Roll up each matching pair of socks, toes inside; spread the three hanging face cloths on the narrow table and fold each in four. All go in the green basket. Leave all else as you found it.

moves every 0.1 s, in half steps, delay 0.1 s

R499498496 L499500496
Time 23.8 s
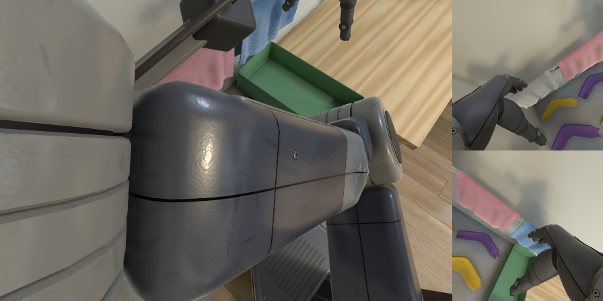C566 R537574346500600500427500568096t515488623i521606624m504606625r487607622l472604602e620561353 L467559275500600500573500432096t515512623i521394624m504394625r487393622l472396602e531561278

R497504492 L498504494
R492512488t500501500i500499500m500499500r500499500 L497514492500498500500t500499500i500501500m500501500r500501500e510502500
R486522483500498500500t500504501i500498501l500499501e496500501 L495528489500496500500t500497501i500502501r500502500l500501501e520504501
R480532475t500509502i500495501m500497500r500497500l500498501e493498500 L493538486500496500500t500491502i500505501m500503500r500503500l500502501e523506501
R476542468t500501501i500499501e483506504 L491548484500496500500t500499501i500501501e532506500
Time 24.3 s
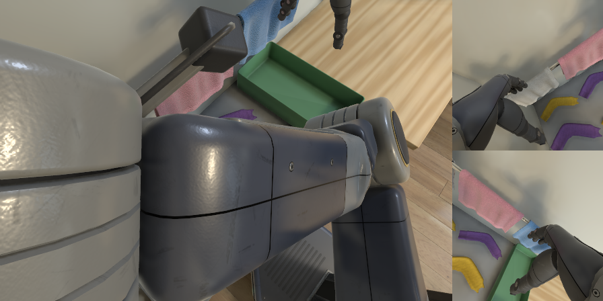C566 R533580342500600500427500568094t515494624i521602625m504604625r488604622l472603603e618561354 L466566273500600500575500433095t515507625i521398625m504396625r488396622l472397603e535562278

R471548464500498500500t500500501i500499500m500497500r500497500l500498501e473514506 L488556482500494500500t500499500i500501500m500501500l500499500e538502498
R468550464500496500500m500498500e468516507 L486560480501492502500m500502500r500502500l500501501e535498495
R467552462t500501500i500498500m500499500l500502499 L486560480501494502500i500502500m500501500r500501500l500499499e528504498
R468552461501498502500t500503501i500497501r500498500l500499501 L489560481500494500500t500497501i500503501r500503500l500503502e519510499
R468552461501496502500t500508502i500495501m500498500r500497500l500497502 L489560481500494500500t500498500i500502500m500501500r500501500l500499499
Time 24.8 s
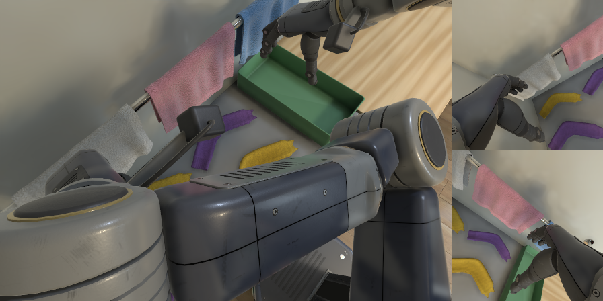C566 R525595332500600500425500566092t515494625i521600626m504602625r488601622l472602604e610565355 L462583269500600500579500438093t515507625i521400626m504397625r488398622l472398604e543562278

R468552464500496500500t500501500i500498500m500499500 L488560482500494500500t500497500i500502500r500503500l500503502
R468552464t500509502i500494501m500497501r500497500l500497502 L488560482500492500500t500491502i500505501m500503501r500503500l500503502
R470552463500498500500t500498499i500500499m500496500 L488560482500492500500t500498500i500501500m500501500r500503500l500502501
R468552461t500506501i500497501m500497500r500497500l500498501 L488560482500494500500t500490501i500505501m500503500r500503500l501503502
R468552464501496502500t500514501i500493501m500496500e456516496 L488560479500494500500t500502499i500501500m500503500e497528499
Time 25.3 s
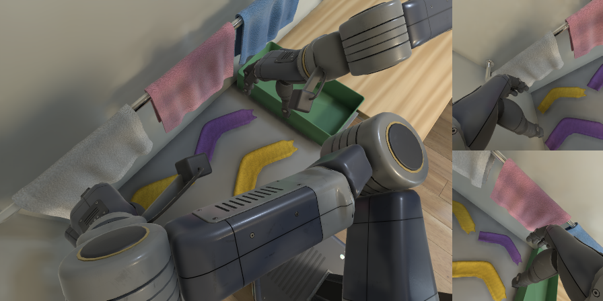C566 R517608323500600500423500564083t515499626i521596626m504598625r488598622l472598606e598571355 L459599265500600500582500443083t515500625i521404626m504400625r488402622l472401605e543573278

R468552464t500498499i500499500m500499500r500498500l500498501e458514495 L488560479501494502500i500499500m500501500r500503500e499526498
R472548466500498500500t500504500i500496500m500497500 L490556482501494502500t500494500i500504500m500503500l500501501
R476544468500498500500t500491498i500503499r500498500 L490550485500494500500t500500499i500501499m500504499r500502500
R480534475t500499500i500501500 L491540487500496500500t500495500i500501500m500502500
R486524483500498500500t500511500i500495500m500496500 L495528489498496501500t500486500i500507500m500505500
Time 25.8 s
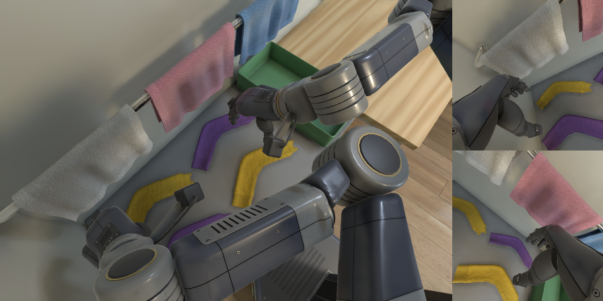C566 R509621315500600500422500562078t515501625i521593626m504595625r488595622l472596607e587576353 L456613261500600501585500447077t515497625i521406626m504405625r488405621l472404607e542580278

R492512488t500499500i500501500m500499500 L500516493t500503500i500499500m500501501
Rt500508500i500496500m500497500 Lm500501500
Rt500491498i500504499m500502500 Li500496499
hold
Rm500502500
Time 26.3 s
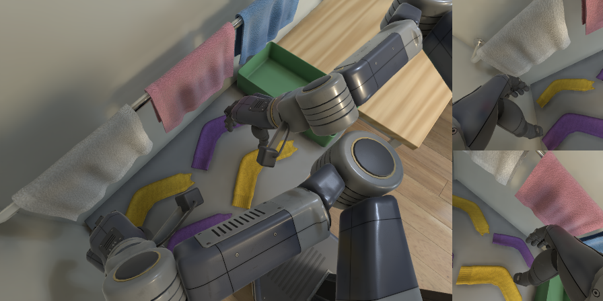C566 R508623314500600500421500562076t515502625i521592626m504594626r488595622l472596607e586577352 L456616260500600500586500448078t515500625i521407625m504406625r488405621l472404606e542582278

hold
hold
R502498496 L501498497
hold
hold
R501500497t500501500m500499500l501499500 L501502497t500501499r500501500l500498499
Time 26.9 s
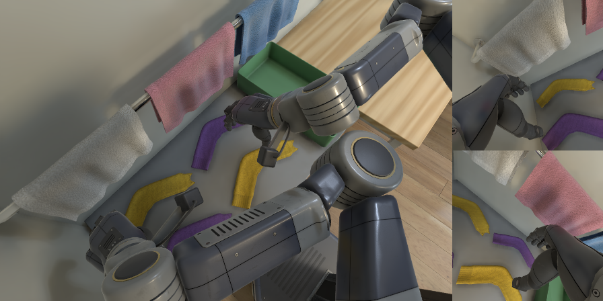C566 R508623314500600500421500562080t515499624i521594625m504594625r488595622l472596607e586577352 L456615260500600500586500448079t515500625i521406625m504406625r488405621l472404606e542582278

R494508495500502500500 L498510497t500500499l500501501
R487520492t500502500m500500499r500498500l500499501 L492522496t500498500i500501500m500502500r500502500l500501500
R479532490500504500500t500506501i500497501m500499500e476512493 L485538496t500495501i500504501l500503501e489514498
R471542486500506500500t500503500i500497500m500497500r500497500l500498501e468516488 L482550495502498499500t500497500i500503500m500503500r500503500l500503501e489520498
R464552483500506500500t500506500i500497500m500498500e462524483 L478558496t500495500i500503500m500501500e486528497
